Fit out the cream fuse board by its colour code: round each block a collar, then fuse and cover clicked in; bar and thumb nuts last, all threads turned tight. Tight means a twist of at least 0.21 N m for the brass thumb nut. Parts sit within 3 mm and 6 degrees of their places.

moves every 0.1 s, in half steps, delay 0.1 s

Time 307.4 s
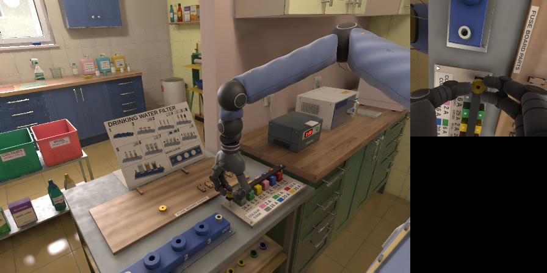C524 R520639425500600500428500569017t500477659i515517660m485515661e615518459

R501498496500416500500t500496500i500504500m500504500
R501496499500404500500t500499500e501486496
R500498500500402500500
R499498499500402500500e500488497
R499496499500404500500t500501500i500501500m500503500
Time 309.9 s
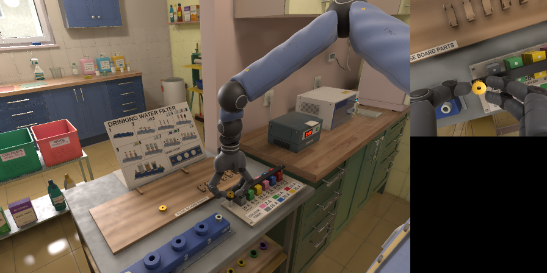C524 R520639425500600500591500541024t500476659i515522660m485523660e609499452

R500496497500402500500e496484493
R501498496500404500500
R501498496500404500500e493486493
R500498497499404499500
R499496499499404499500
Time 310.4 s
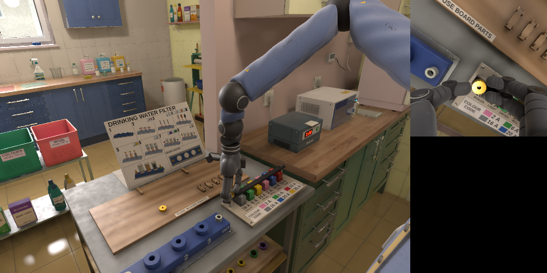C524 R520640425500600501523500597024t500476659i515522660m485523660e607494450

R501496499500428500500e499490496
R501498499500468500500
R500498497
R499498496500500500500
Rt500501500i500499500m500499500
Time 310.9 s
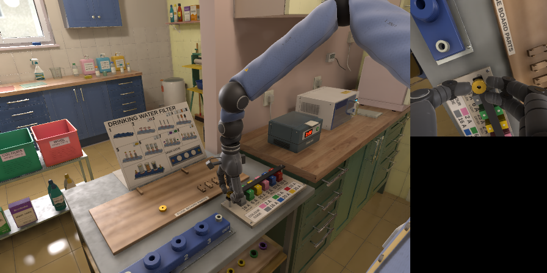C524 R520640425500600500473500596024t500476659i515522660m485523660e606491449

R499496499t500505500i500495500m500495500
Rt500505500e513518510
R499496499500504500500t500499500i500495500m500495500e517528514
R500498500500510500500t500499499i500495500m500495500e514530514
R499496501500528500500i500499500m500495500e513526512
R500498500500550500500m500495500
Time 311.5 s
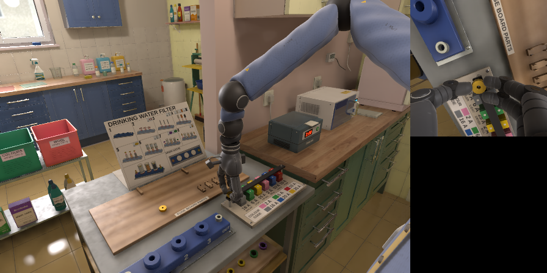C524 R520639425500600500476500597017t500477659i515517660m485517660e608495451

R500498497500570500500m500495500
R499498496503586500500t500502500i500499500m500500499e510518510
R499498496503594500500t500506498i500496498m500497498
R499500496500598500500t500510496i500492497m500494496e509520508
R500500497500598500500t500512494i500491495m500490494
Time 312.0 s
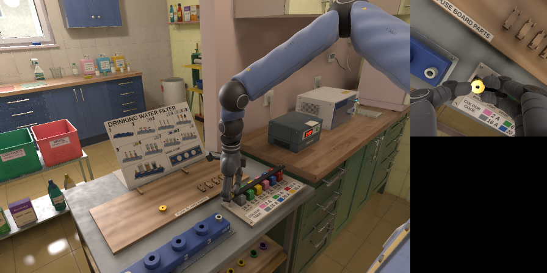C524 R520639425500600500542500591016t500477659i515516660m485514661e610500453

R500500497500598500500
R500500497500598500500t500512494i500490495e507522507
R499500499501598499500
R499500499501598499500
R499500499500598500500e507520507
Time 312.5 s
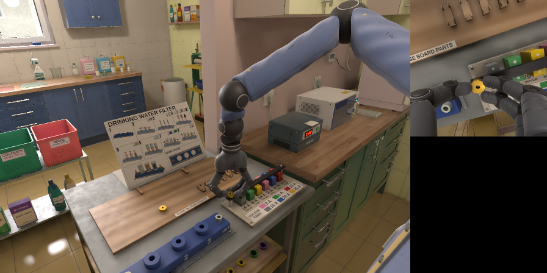C524 R521639425500600500598500522015t500477659i515516660m485515660e612505455

R499500499500598500500
R499500499501598499500
R499500499501598499500e509520508
R499500499500598500500
R500500497501596501500e509518505
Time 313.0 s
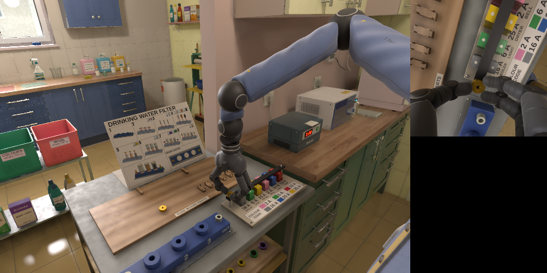C524 R520639425500600500577500436015t500478659i515516660m485515660e613509456

R500500497500592500500e504504501
R500500497500592500500e499498499
R500500497501594499500
R500500497501596499500e503518506
R500500497500598500500
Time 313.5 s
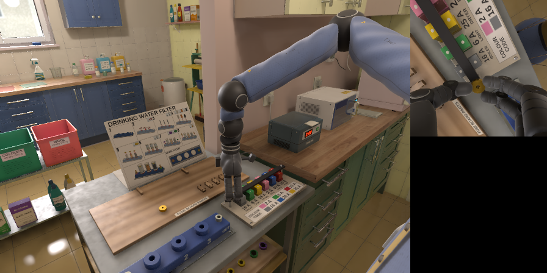C524 R520639425500600500499500400015t500478659i515516660m485515660e613511457

R500500497500598500500e509518505
R501500499500598500500
R500500497500598500500e504518504
R500500497500598500500
R500500497501598499500e507520507
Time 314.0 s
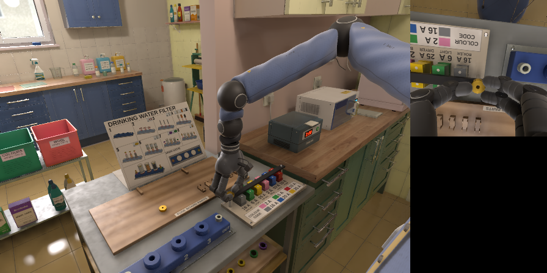C524 R520639425500600500420500440015t500478659i515516660m485515660e614515458

R500500497501598499500
R500500497501598499500e504514504
R500500497501598501500
R500500497501598501500e507520504
R500500497500598500500
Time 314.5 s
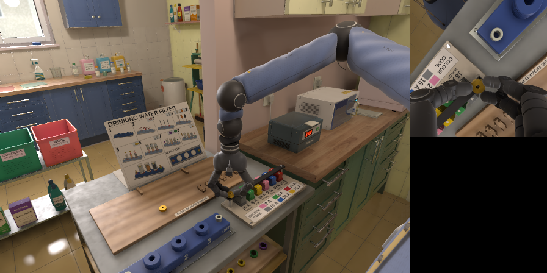C524 R520639425500600500404500527015t500478659i515516660m485515660e615518459

R500500497500576500500e501512501
R499500496500536500500
R499500496
R499500496500500500500
hold
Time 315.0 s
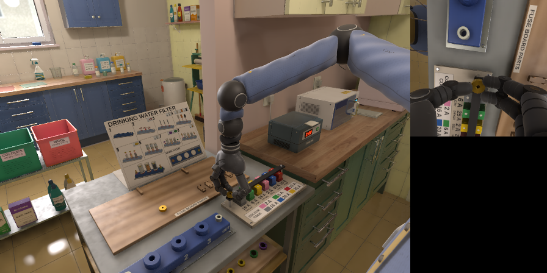C524 R520639425500600500431500572015t500478659i515516660m485515660e616520459

hold
R500500494t500506497i500495497m500494497e499496499
R500500494500496500500t500500501i500499500m500499500e494484494
R501500493500486500500t500498500i500501500m500501500e494472492
R501500493500472500500t500497500i500503500m500503500
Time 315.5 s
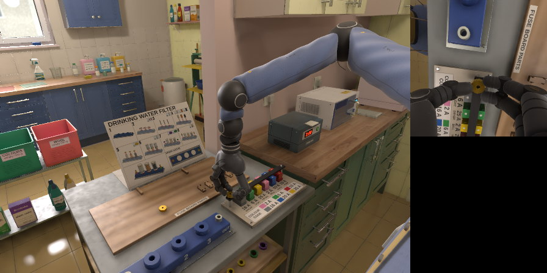C524 R520639425500600500430500571016t500477659i515516660m485515660e615518459

R501500496500444500500t500495500i500504500m500504500e496488496
R501498496500418500500t500497500i500504500m500504500
R500496497500406500500t500499500i500503500
R501498499500404500500e499488496
R500498500500406500500t500501500i500502500m500502500
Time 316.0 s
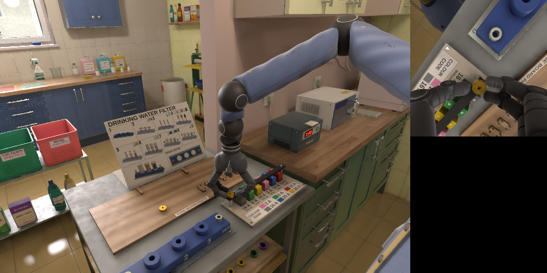C524 R521640425500600500401500515025t500473659i515521660m485520661e614514458

R499496499500408500500t500502500m500503500
R499496496500408500500
R500498497500408500500
R499498499500408500500t500501500
R499498499500406500500
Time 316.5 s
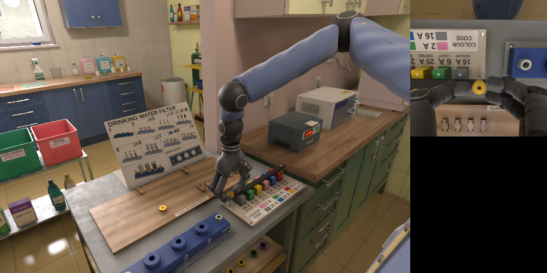C524 R521640425500600500425500434025t500475659i515523661m485523661e614511457

R499498499500406500500
R500498497500406500500e494486494
R500496497500404500500
R497494497500402500500
R499498499500402500500e496488496
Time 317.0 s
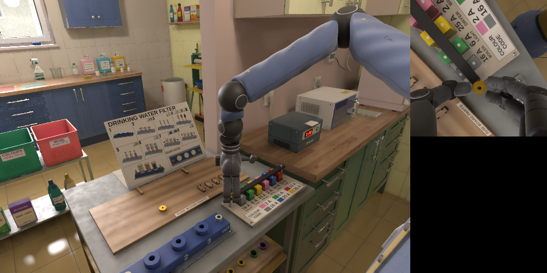C524 R520640425500600500505500400025t500476659i515523661m485523661e612507456

R499498499500402500500
R499496496500402500500e494486494
R499498496500402500500
R499498496500402500500e494486494
R500498497500402500500
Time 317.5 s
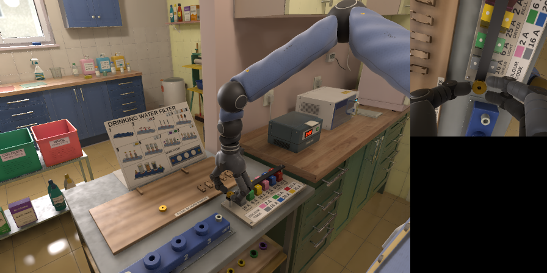C524 R520640425500600500583500444025t500476659i515523661m485523661e610503454

R500496497500402500500e497484494
R500496497500402500500
R500498494500402500500e497486494
R500498494499402501500
R500496497500402500500e496484493
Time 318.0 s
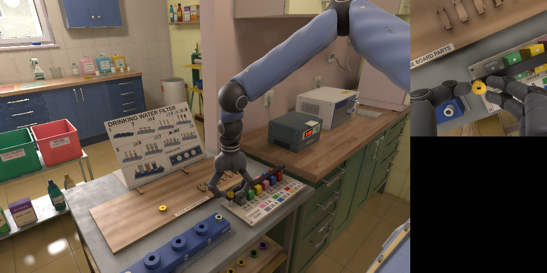C524 R520640425500600500595500532025t500476659i515523661m485523661e608498452

R501496499500402500500
R500496497499402499500e493484493
R501498496499402499500
R500498497500402500500e494482492
R500498497500402500500
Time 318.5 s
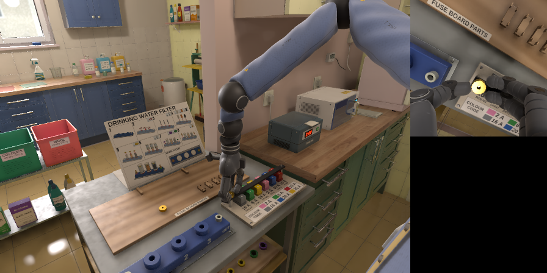C524 R520640425500600500532500595025t500476659i515523661m485523661e606493450

R500496497500424500500
R500496497500462500500
hold
hold
R500498500t500504500i500495500m500495500
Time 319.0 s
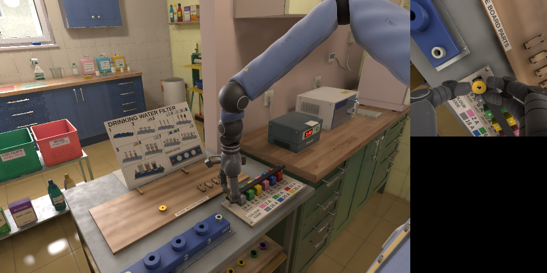C524 R520640425500600500488500599025t500476659i515523661m485523661e605490448

R500498500500504500500t500505500i500494500m500494500e512520511
R499498499500508500500e517532517
R500498500500514500500t500499499i500494499m500494499e516532515
R500500500500534500500i500494499m500494499
R499500499501558501500t500499499i500499499m500494499e522552524
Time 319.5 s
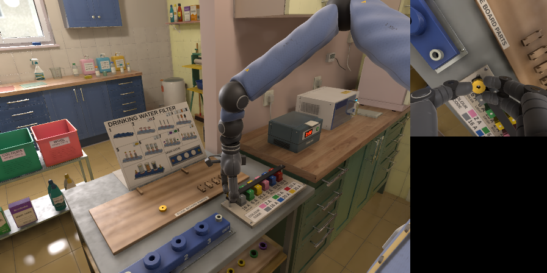C524 R520640425500600500497500600017t500477659i515517661m485516660e607495450

R500498497501578501500m500495500
R500498497500590500500t500506498i500497498m500496498
R499500496501594499500t500515493i500489495m500490494
R499498496501594499500t500523487i500483491m500484489
R499498496500596500500t500525485i500481489m500481487
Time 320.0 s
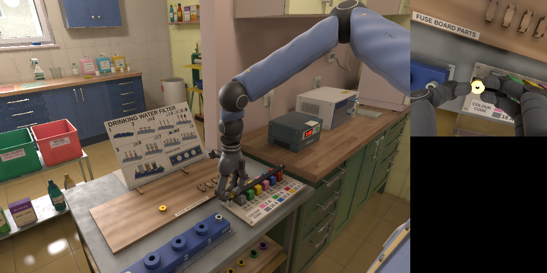C524 R521639425500600500568500574015t500477659i515515660m485514661e611504454

R500500497500596500500t500525485i500479489m500479487e510520507
R500500497500596500500i500479488
R499500499501596499500m500479486
R499500499501596499500e503518506
R499500499500596500500
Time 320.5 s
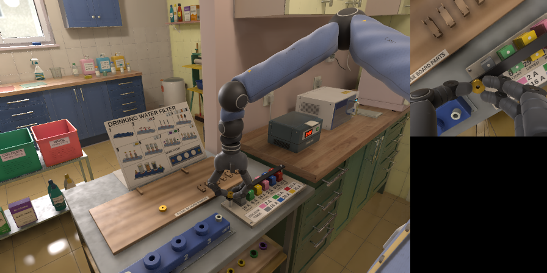C524 R521639425500600500600500493015t500478659i515516660m485514662e613509456

R499500499500596500500e510518507
R499500499500596500500e503508503
R499500499501592499500e497498500
R499500499501590499500
R499500499500590500500e504516504
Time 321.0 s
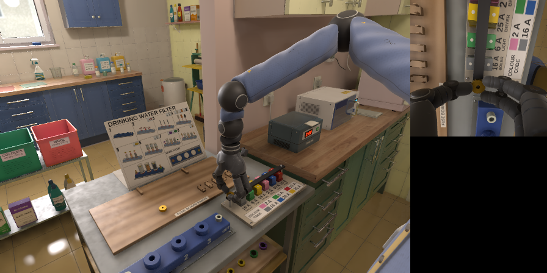C524 R520639425500600500558500419015t500478659i515516661m485515662e613510457

R499500499500592500500
R500500497500594500500e509516505
R500500497500596500500
R500500497501596499500e506518506
R500500497501596499500
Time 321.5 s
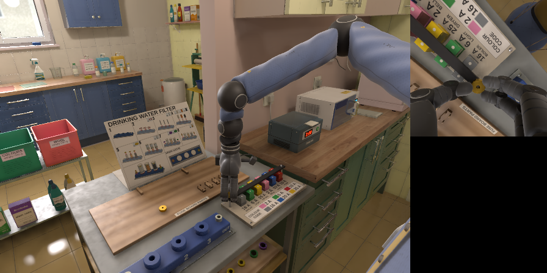C524 R520639425500600500475500403015t500478659i515516661m485515662e614514458

R500500497501596501500e507518504
R500500497501596501500
R500500497500596500500e504518504
R500500497500596500500
R500500497500584500500e500492497
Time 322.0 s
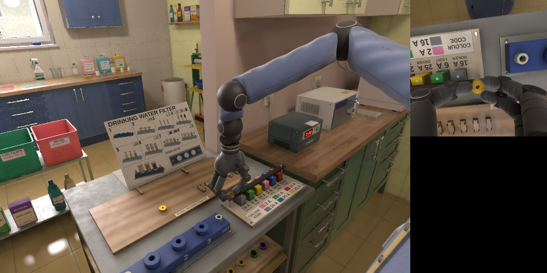C524 R520639425500600500409500459015t500478659i515516660m485515662e615518459

R500500497500566500500e496474493
R500500497501540499500
hold
R500500497500504500500
hold
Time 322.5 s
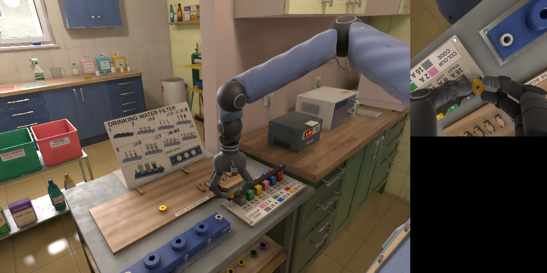C524 R520639425500600500400500498015t500478659i515516660m485515662e614514458

Rt500521487i500481489m500481487
Rt500509495i500492496m500491495
R500500497500504500500t500499500i500501500m500501500
Rt500498500i500502500m500502500
Rt500496500i500504500m500503500
Rt500495500i500505500m500504500
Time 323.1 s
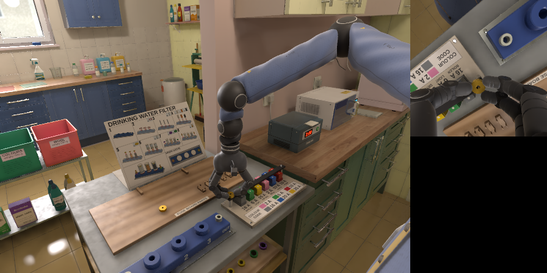C524 R520639425500600500400500499016t500477659i515516660m485516662e614515458

Rt500493500i500509500m500510499
R499486496t500498500i500506500m500508499
R499472496t500501500m500505499
R500462497
R500456497t500502500e510474493
